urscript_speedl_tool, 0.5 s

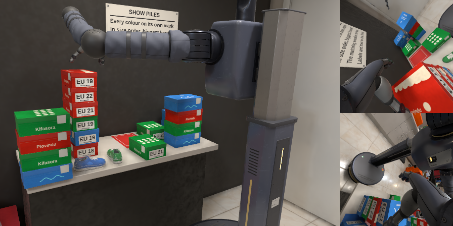R 255 166 1449, -40 92 -3, 27 9 -96, 96, tips 15 -26 115, 21 119 116, 4 119 118, -12 120 114, -28 115 94. L -378 84 1272, -31 92 22, -77 -10 -63, 96, tips 15 26 115, 21 -119 116, 4 -120 117, -12 -120 114, -29 -117 93. Base. Camera 508, 1 23 97, 100 -4 0

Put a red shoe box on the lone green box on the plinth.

speedl(in_tool([0.000, 0.000, 0.000, 0.00, 0.00, 0.00]), a=5) # right
rq_move(0) # right
set_thumb([0.000, 0.000, 0.000]) # right
set_index([0.000, 0.000, 0.000]) # right
set_middle([0.000, 0.000, 0.000]) # right
set_ring([0.000, 0.000, 0.000]) # right
set_little([0.000, 0.000, 0.000]) # right
speedl(in_tool([0.004, 0.071, 0.015, 0.05, -0.08, 0.04]), a=5) # left
rq_move(1) # left
set_thumb([0.000, 0.000, 0.000]) # left
set_index([0.000, 0.000, 0.000]) # left
set_middle([0.000, 0.000, 0.000]) # left
set_ring([0.000, 0.000, 0.000]) # left
set_little([0.000, 0.000, 0.000]) # left
set_base([0.000, 0.000, 0.000])
